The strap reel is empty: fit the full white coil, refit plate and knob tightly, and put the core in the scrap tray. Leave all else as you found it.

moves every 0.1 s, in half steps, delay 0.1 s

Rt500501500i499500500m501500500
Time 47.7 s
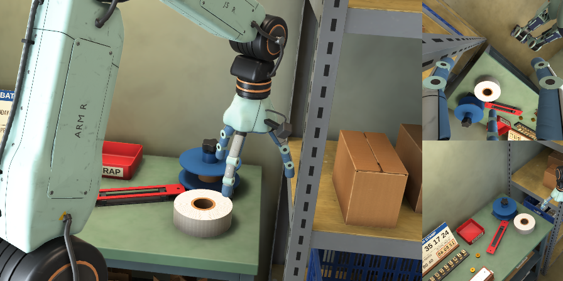C524 R521606464500600500400500494142t500418647i571541647m429541647e466510405

R498500515t500512500i490494500m510494500
R494502536
R488504561t500510499i491495499m509495499
R485506582t500507499i491495499m509495499
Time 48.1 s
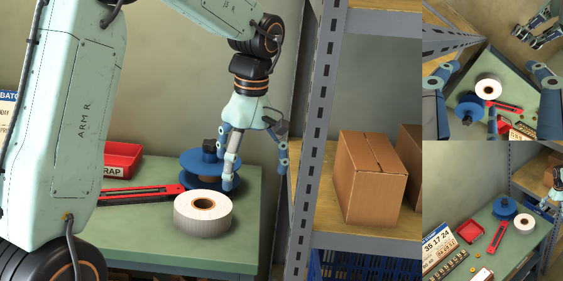C524 R520606469500600500400500494125t500429647i561535647m439535647e467511407

R485506582500516500500t500506500i490495500m510495500
R488504570500540500500t500505500i490494500m510494500
R491504558500568500500t500506500i489494500m511494500
R490504550502590501500t500507500i496497500m504497500
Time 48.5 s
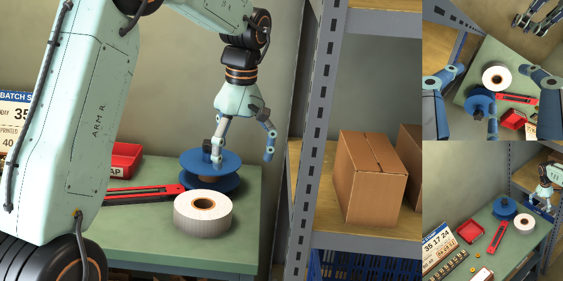C524 R516607486500600499401501516103t500437647i550529647m450529647e470516417

R491502549503600499500t500508500i496497500m504497500
R491502546500602500500t500509500i497498500m503498500
R491504549500606500500t500501501i494497500m506497500
R493504550501604498500t500512499i479488496m521488496
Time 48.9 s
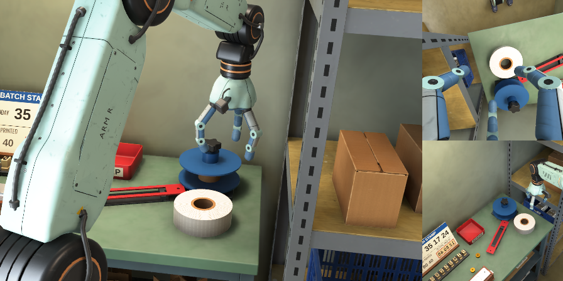C524 R514608497500600500439500579087t500447647i544525647m456525647e472520424

R491502549500606500500t500503500i500501500m500501500
R491502546500604500500t500503499i501500500m499500500
R491504549501606498500t500497500i510506501m490506501
R493504550501604498500
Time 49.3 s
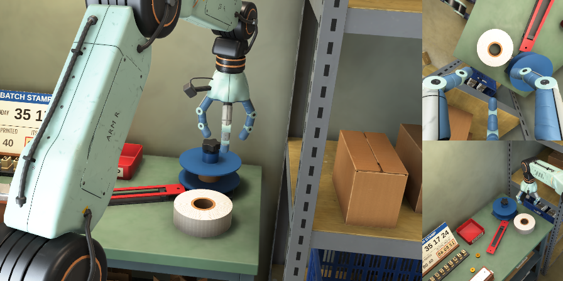C524 R512608507500600499514501599076t500451646i539522646m461522646e474526431

R491502546500598500500
R494502541502590501500
R495502527503564499500
R497502512501528498500
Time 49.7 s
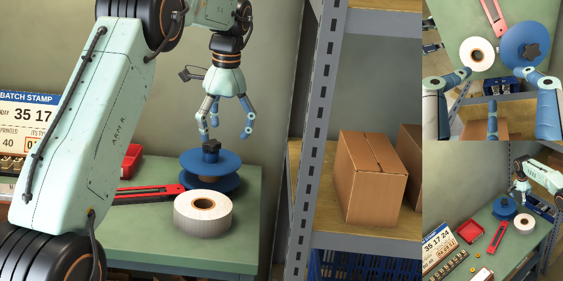C524 R511609517500600500575500567084t500450646i543525646m457525646e475532438

R499500502500506500500
hold
hold
B505500500
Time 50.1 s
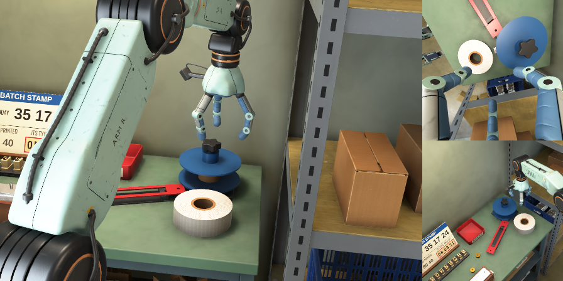C524 R510609518500600500579500561084t500450646i543525646m457525646e475533439

B518502500
B534504500
B546504500
B550504500
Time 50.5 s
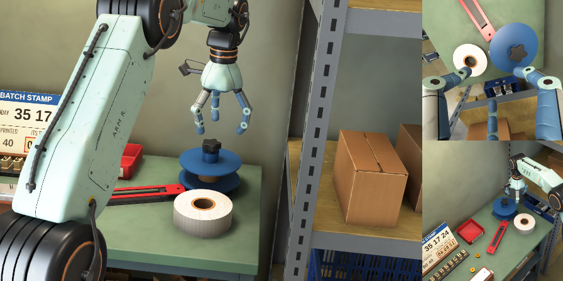C524 R509609527500600500579500562084t500450646i543525646m457525646e474533446

B545504500
B533504500
B516502500
hold
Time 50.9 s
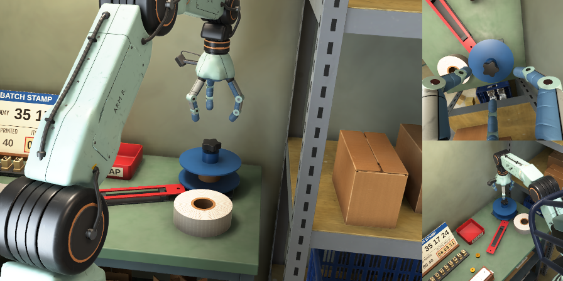C524 R506610546500600499579500562084t500450646i543525646m457525646e471533465

hold
hold
hold
hold
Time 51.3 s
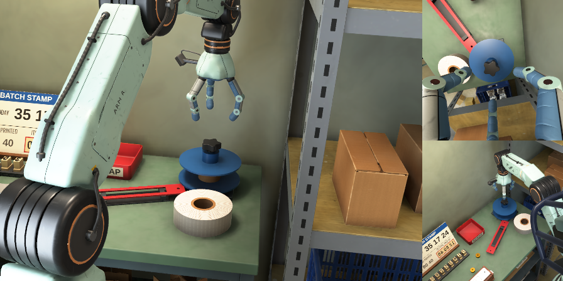C524 R506609544500600500579500562084t500450646i543525646m457525646e471533466

hold
hold
hold
R501510498500542500500t500503500i498499500m502499500
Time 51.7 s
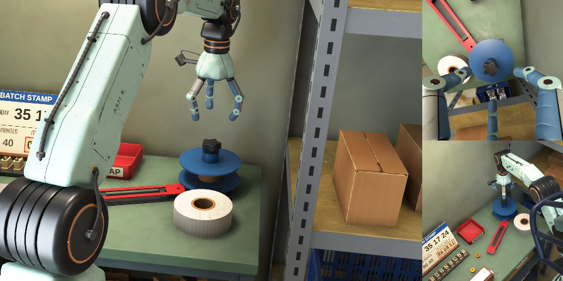C524 R506609545500600500579500562084t500450646i543525646m457525646e471533466

R500520496500586500500t500504500
R501524494500602500500t500510499i488493499m512493499
R501524494501602498500t500504500i496497500m504497500
R500526496499602497500t500505500i496497500m504497500
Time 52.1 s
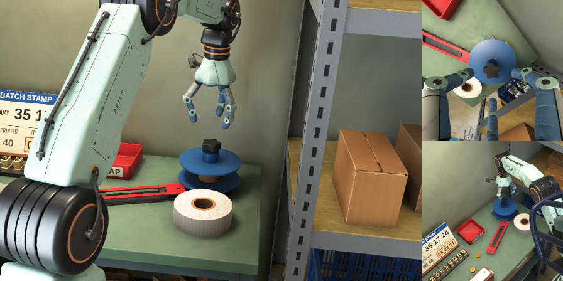C524 R506613544500600500600500506070t500457646i537522646m463521646e471533466

R499524497498602499500t500506499i493496499m507496499
R501524498500600500500t500519495i476486492m524486492
R502524497501602498500t500506499i493496499m507496499
R501524498500600500500t500495502i506504502m494504502
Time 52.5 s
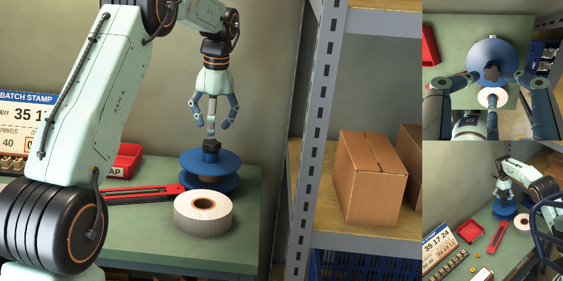C524 R507619543500600500575500434039t500470643i523513643m477513643e471534466

R500524500500600500500
R500526500500602500500
R500524500501598498500
R500524500501574498500
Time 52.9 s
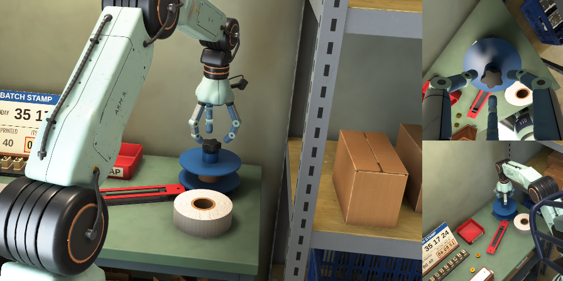C524 R507624543500600500509500400060t500461646i533519646m467519646e472535467

R498524499500548500500
R500516500500524500500
hold
hold
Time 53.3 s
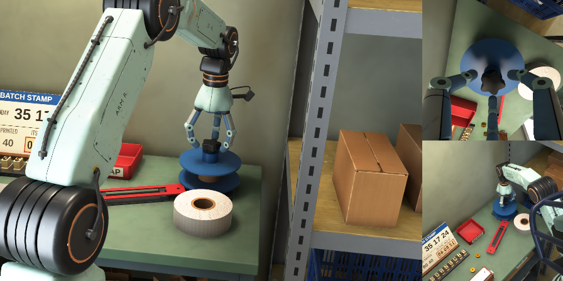C524 R507628543500600500477500403061t500461647i533519646m467519646e472536468

hold
Rt500505500i497498500m504498500
R500500500500498500500
R500500500500496500500t500505500i497498500m504498500
R500500500500496500500t500505500i497498500m503498500
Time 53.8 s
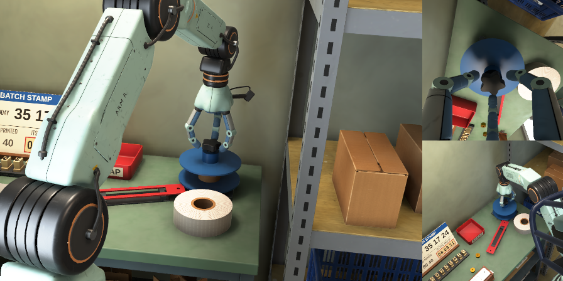C524 R507628543500600500478500402054t500465646i531518646m470518646e472536468

R499500502500496500500t500505500i497498500m503498500
Rt500505500i497498500m503498500
R500500500500498500500t500505500i497498500m503498500
R500500500500496500500t500505500i497498500m503498500
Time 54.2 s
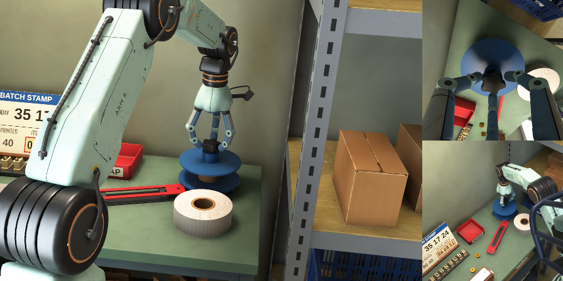C524 R506628543500600500481500402045t500471647i527516646m473516646e472536468

Rt500499500i497498501m503498501
R500502500500496500500i497498501m499500501
R500502500500486500500t500513495i486492494m514492494
R500502500500476500500t500526489i472484484m528484484
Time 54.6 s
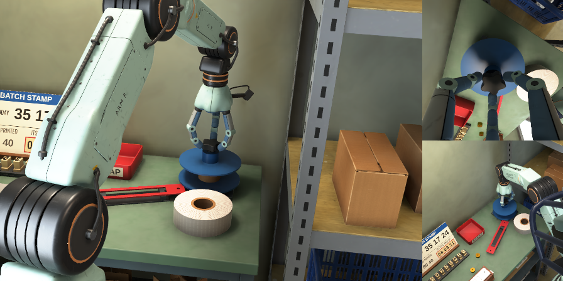C524 R507628543500600500485500401042t500471647i525515647m474514647e472536468

R499502502500458500500t500534482i463478473m538479473
R500500500500440500500t500532482
R498500499500418500500i468475475m541483473
R497498498500402500500m542485474
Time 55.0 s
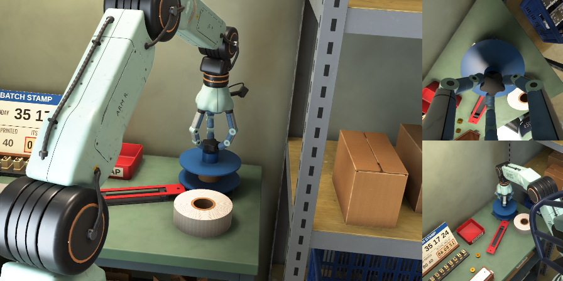C524 R507629543500600501521500402037t500475646i520517645m473510646e472536468

R497498498499396502500i470474476m542486474
R498498499500396500500
R501498498500396500500i466477475m539482474
R503498499500398500500
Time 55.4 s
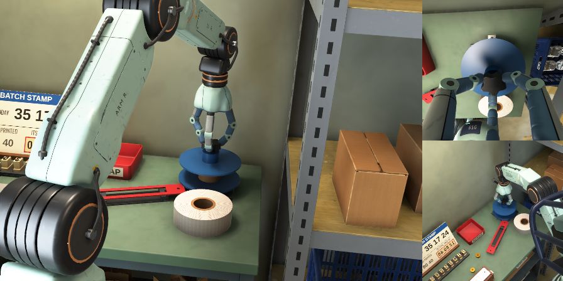C524 R506628543500600500583500445037t500475646i524514646m476514646e472536468

R502498501500396500500
R502498501500396500500
R503498502500396500500
R503498502500398500500
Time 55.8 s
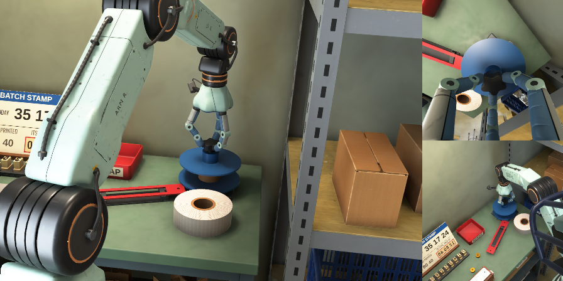C524 R506628543500600500598500520037t500475646i524514646m476514646e472536469

R503498502502398501500i464479475
R503498502501396503500
R502498504500396500500
R502498504500398500500
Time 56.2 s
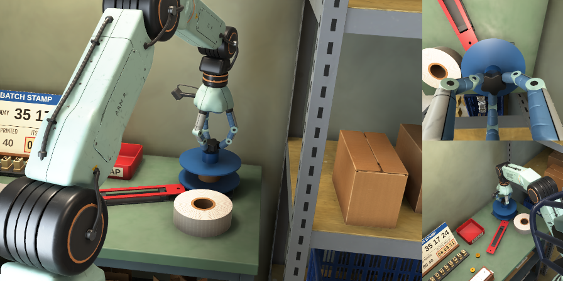C524 R506628543500600500555500583037t500475646i524514646m476514646e472536468

R501498503500398500500
R501496503500398500500
R500496504500398500500
R500496504502398501500
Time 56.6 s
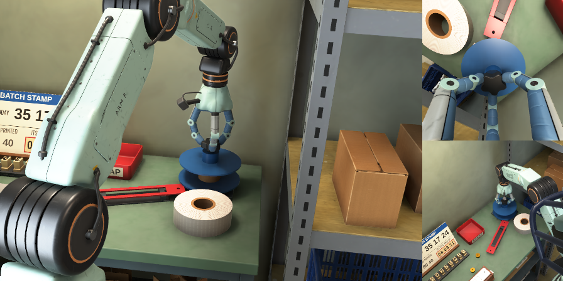C524 R507628543500600500481500598037t500475646i524514646m476514646e472536468

R500496504502398501500
R500496504500398500500
R498496503500396500500
R498496503500396500500
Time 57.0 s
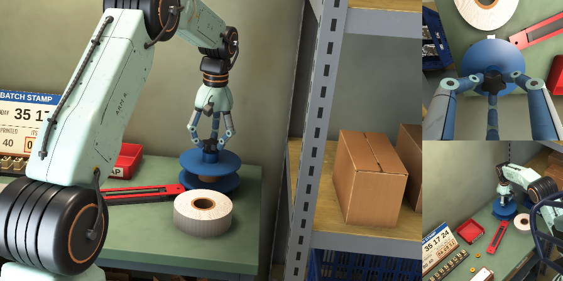C524 R507628543500600500417500556037t500475646i524514646m477514646e472536468

R498496503500398500500
R497496501500398500500
R497496501500398500500
R497496501499396502500
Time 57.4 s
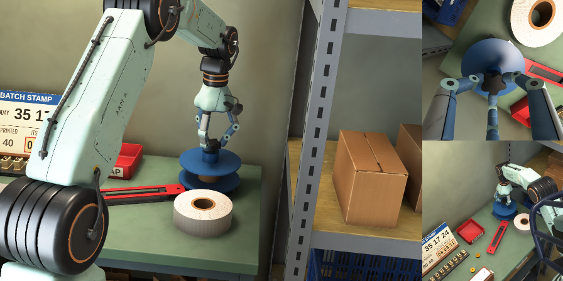C524 R507628543500600500402500482037t500475646i524514646m477514646e472536468

R497496501499396502500
R497496501500406500500
R498496499500442500500i463480474
R498496499500478500500
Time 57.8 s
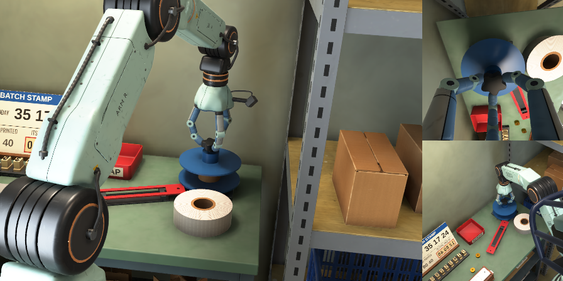C524 R507628543500600500437500422037t500475646i524514646m477514646e472536469

hold
hold
R498496499500502500500t500524488i471483482m531485482
R498496499500504500500t500508497i489494496m512495496
R498496499500506500500t500499500i501500500m499500500
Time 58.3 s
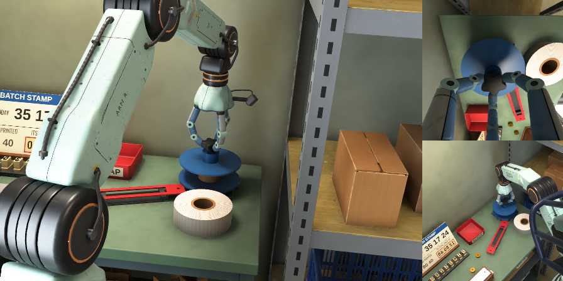C524 R507628543500600500441500419038t500475646i524514646m476514646e472536469

R498496499500516500500t500497500i502502500m497501500
R498498499500552500500t500496500i503503500m496502500
R500498500500590500500t500493500i505504500m494503500
R501500498500606500500t500492500
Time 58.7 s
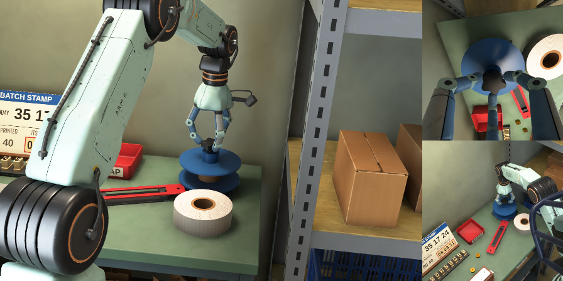C524 R506628543500600500426500432045t500471646i528516646m474515646e472536469

R501502498500610500500i502501500m497501500
R500500500500610500500t500498500
R500500500498608499500t500501500
R500500500498608499500
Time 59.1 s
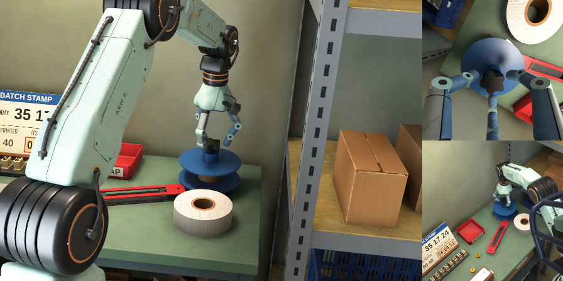C524 R506628543500600500400500508056t500464646i531518647m469517646e472536468

R500500500501608498500
R500500500501610498500
R500500500500610500500
R500500500500610500500
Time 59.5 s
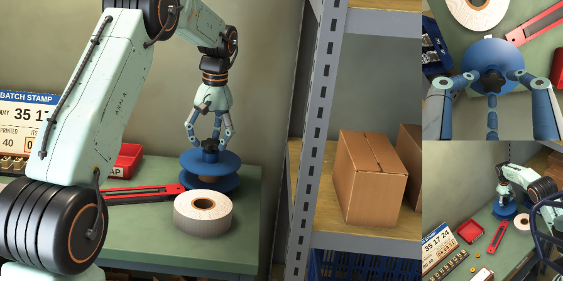C524 R506628543500600500439500579055t500465646i531518647m469517646e472536468

R500500500500610500500
R500500500500610500500
R500502500500610500500
R500502500500608500500
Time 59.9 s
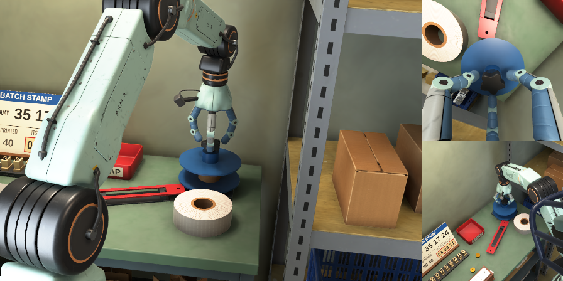C524 R506628543500600500518500598055t500465646i531518647m469517646e472536468

R500500500500608500500
R500500500500610500500
R500500500500608500500
R500500500500610500500
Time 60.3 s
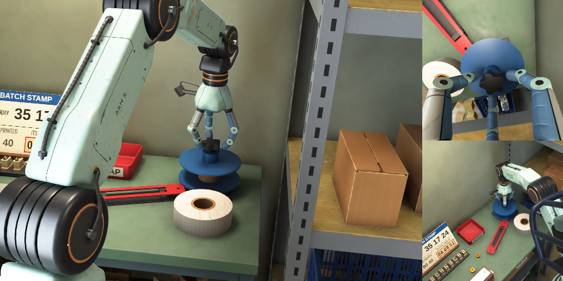C524 R506628543500600500585500553055t500465646i531518647m469517646e472536468

R500500500498610499500
R500500500498608499500
R500500500501610498500
R500500500501610498500
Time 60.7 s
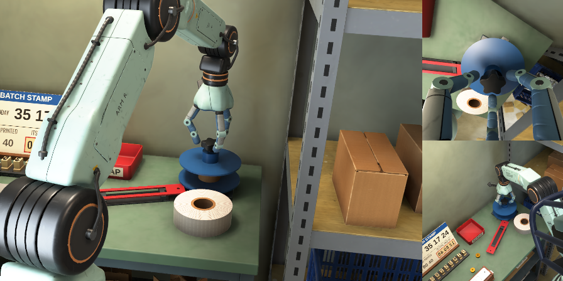C524 R506628543500600499596500473055t500465646i531518647m469517646e472536469

R500500500500610500500
R500502500500608500500
R500502500500608500500
R500500500498610499500
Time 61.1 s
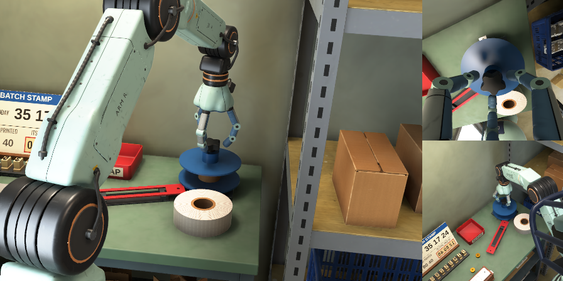C524 R506628543500600500545500411055t500465646i531518647m469517646e472536468

R500500500498604499500
R500500500501564498500
R500500500501522498500
hold
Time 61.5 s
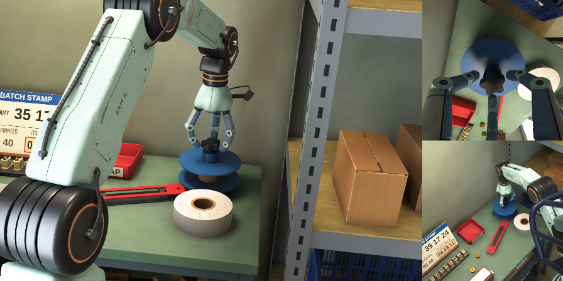C524 R506628543500600500478500403055t500465646i531518647m469517646e472536468

hold
R500500500500498500500t500504500i496497500m504498500
R500500500500496500500
R500500500500496500500t500504500i496497500m504498500
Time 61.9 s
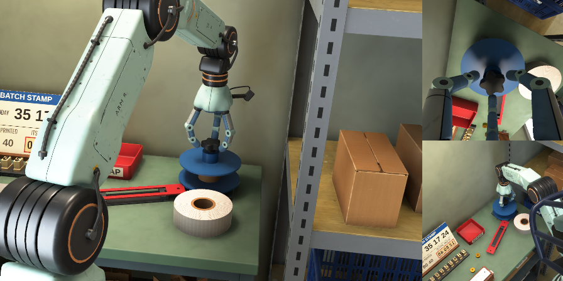C524 R506628543500600500476500403053t500466646i530518647m470517646e472536468

R500500500500496500500t500504500i496498500m504498500
R500500500500494500500t500504500i496498500m504498500
R500500500500484500500t500504500i496498500m504498500
R500500500499448502500t500500501i498499500m501500500
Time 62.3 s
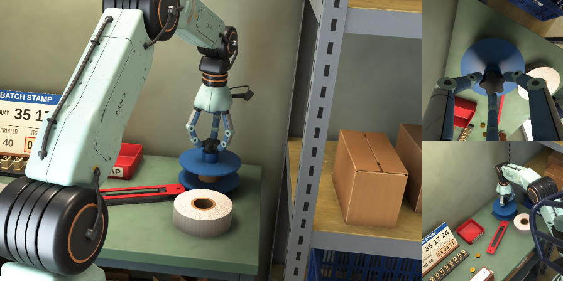C524 R506628543501600500480500402043t500471646i526515647m475514646e472536468

R500500500499410502500t500512496i484490493m516492493
R500500500500394500500t500524489i470481482m530484483
R500500500502390501500t500531483i462477472m538479473
R500498500502390501500t500530483
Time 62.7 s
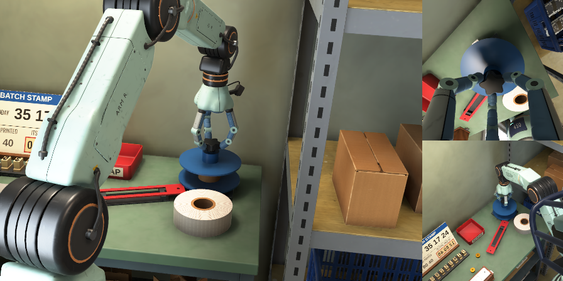C524 R506628543500600500536500407039t500473646i524515646m476513646e472536469

R500498500500390500500
R500498500500390500500i464476474
R502496501500390500500
R502496501499390502500
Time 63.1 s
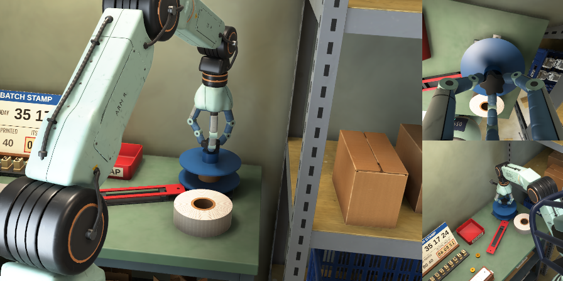C524 R506628543500600500593500464038t500474645i523515646m477513646e472536468

R502496501499390502500
R502496501502390501500
R500496500502392501500
R500496500500390500500i465476474m538482474
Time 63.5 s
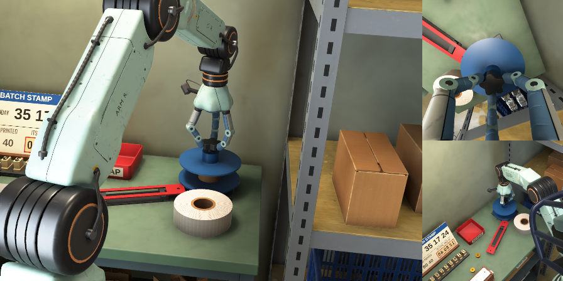C524 R506628543500600500590500544038t500474646i523515646m476512646e472536468

R501496503500390500500
R501496503499390502500
R499496502499392502500
R499496502500392500500
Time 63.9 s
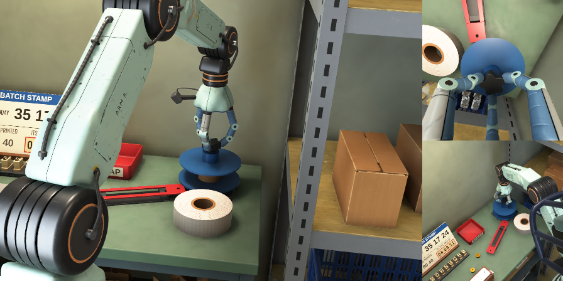C524 R507628543500600500527500596038t500473646i524514646m477513646e472536468

R499496502500392500500
R499496502500390500500
R500496500499390502500
R500494500499390502500
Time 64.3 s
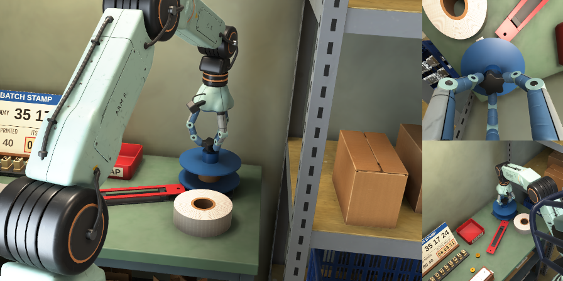C524 R507628543500600500447500585038t500473646i524514646m478513646e472536468

R500494500500390500500
R500494500500390500500
R500494500500390500500
R500494500500390500500
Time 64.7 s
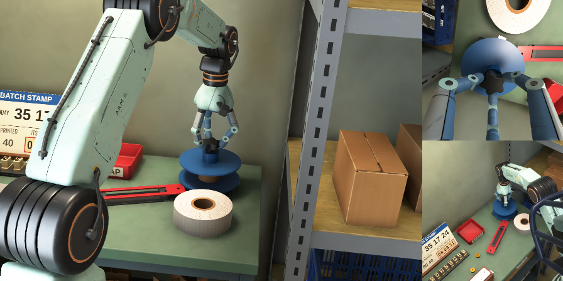C524 R506628543500600500402500518038t500473646i524514646m478513646e472536469

R500494500500390500500i464476473m535480475
R500494500500390500500
R500494500502398501500
R500494500502438501500
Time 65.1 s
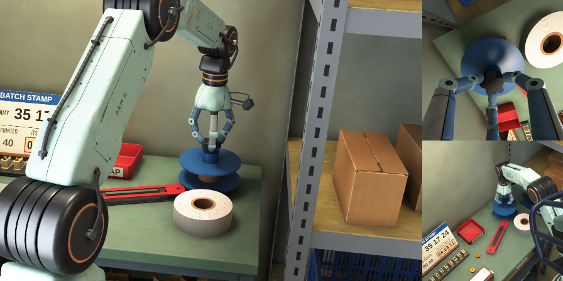C524 R506628543500600500421500439038t500474646i524514646m478513646e472536469

R500494500500478500500
hold
hold
Rt500516493i480486489m520489490
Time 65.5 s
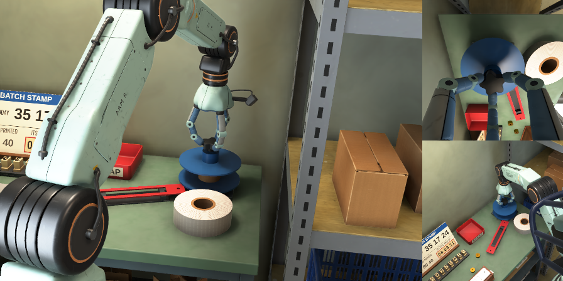C524 R506628543500600500441500420038t500474646i524514646m478513646e472536469

R502494501501502498500t500499500i499500500m501500500
R502494501500506500500t500498500i501501500m498501500
R500496500500516500500t500496500i503501500m497501500
R501498498500552500500t500494500i504502499m494502499
R498500499500588500500i504502500m493503500
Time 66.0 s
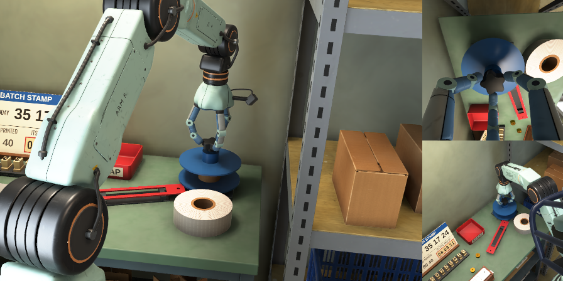C524 R506627543500600500436500423044t500471646i527516647m475516646e472536468

R500502500500604500500t500496501i503502500m495502501
R500502500500610500500
R500502500498610499500
R500500500498610499500
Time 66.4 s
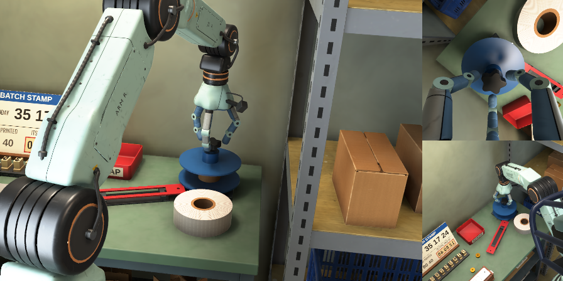C524 R506627543500600500401500487055t500465647i531518647m469518647e472536468

R500500500500612500500
R500500500500608500500
R500500500500608500500
R500502500500610500500
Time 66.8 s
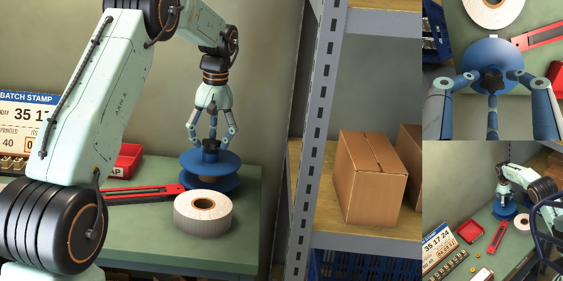C524 R506627543500600500424500565055t500465647i531518647m469518647e472536468

R500500500500610500500
R500500500498610499500
R500500500498610499500
R500502500500610500500
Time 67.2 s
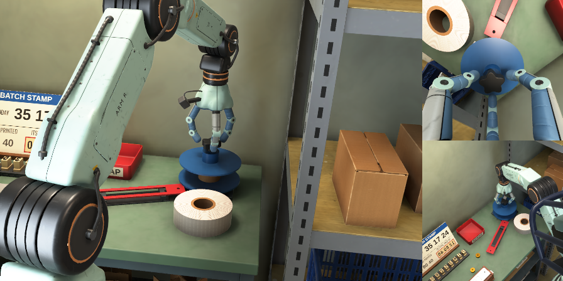C524 R506627543500600500497500600055t500465647i531518647m469518647e472536468

R500500500501610498500
R501500498501610498500
R498500499500610500500
R500500500500610500500
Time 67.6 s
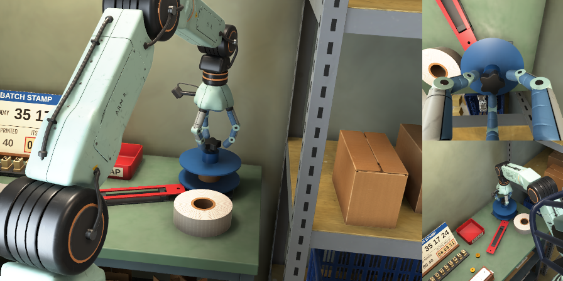C524 R506628543501600500572500569055t500465647i531518647m469518647e472536468

R500500500500610500500
R500500500500610500500
R500500500500608500500
R500500500500610500500
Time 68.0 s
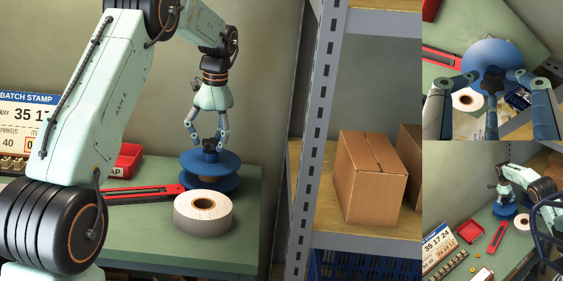C524 R506628543500600500600500493055t500465647i531518647m469518647e472536468

R500500500499610497500
R500500500499608497500
R500500500500610500500
R500500500500610500500
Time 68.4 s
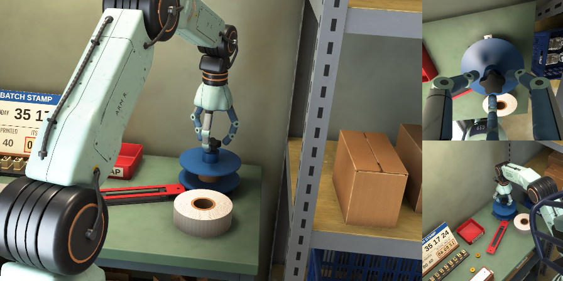C524 R506628543501600500562499422055t500465647i531518647m469518647e472536468

R500502500500610500500
R500502500501604498500
R500500500500564500500
R500498500500522500500
